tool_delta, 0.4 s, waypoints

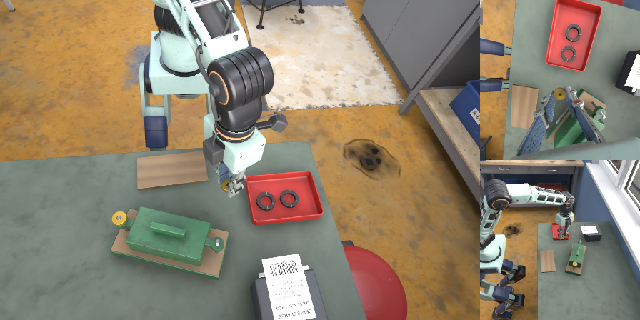R 24 546 300, 0 100 0, 59 0 -81, 25. Base. Camera 660, 7 84 54, 100 -9 0

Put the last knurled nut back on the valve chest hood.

R441563457499499424475 B500500500
